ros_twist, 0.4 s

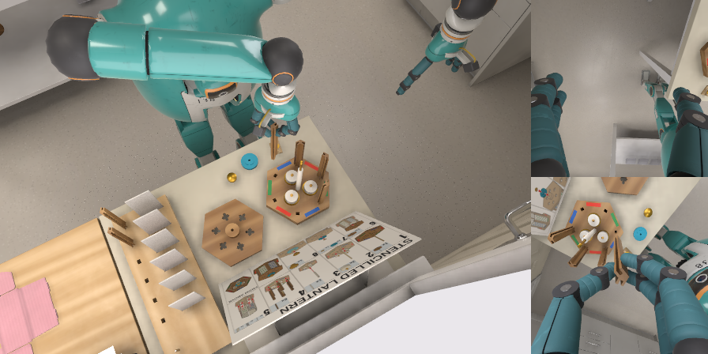R 382 37 1147, -4 -4 -100, -80 -60 5, 1, tips 0 -9 145, 12 9 146, -12 9 147. L 416 434 1107, 0 0 -100, 0 -100 0, 126, tips 0 75 145, 12 -74 147, -12 -74 147. Base. Camera 733 -149 1885, -33 15 -93, 47 88 -3

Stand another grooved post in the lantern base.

right_twist: {linear: {x: -0.001, y: 0.007, z: -0.217}, angular: {x: -0.01, y: 0.01, z: -0.25}}
right_gripper: {position: 0.000}
right_thumb: {thumb_x: 0.000, thumb_y: 0.000, thumb_z: 0.000}
right_index: {index_x: 0.000, index_y: 0.000, index_z: 0.000}
right_middle: {middle_x: 0.000, middle_y: 0.000, middle_z: 0.000}
left_twist: {linear: {x: 0.000, y: 0.000, z: 0.000}, angular: {x: 0.00, y: 0.00, z: 0.00}}
left_gripper: {position: 0.126}
left_thumb: {thumb_x: 0.000, thumb_y: 0.000, thumb_z: 0.000}
left_index: {index_x: 0.000, index_y: 0.000, index_z: 0.000}
left_middle: {middle_x: 0.000, middle_y: 0.000, middle_z: 0.000}
cmd_vel: {linear: {x: 0.000, y: 0.000}, angular: {z: 0.000}}
